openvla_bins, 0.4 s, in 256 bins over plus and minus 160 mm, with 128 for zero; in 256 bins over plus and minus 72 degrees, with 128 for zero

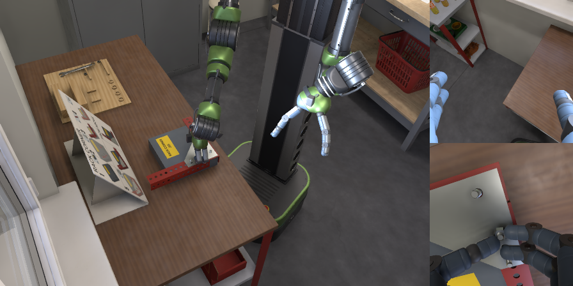R -61 56 1512, -5 68 73, 31 70 -64, 1, tips 0 -10 129, 12 12 131, -12 5 128. L 235 -6 1119, -30 94 17, -85 -34 40, 126, tips 0 75 145, 12 -74 147, -12 -74 147. Base. Camera 1229, 4 -67 -74

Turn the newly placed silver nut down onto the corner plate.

127 128 129 127 137 138 15 128 122 129 128 135 130 128 131 128 128 128 128 128 128 128 255 128 128 128 128 128 128 128 128 128 128 128 128
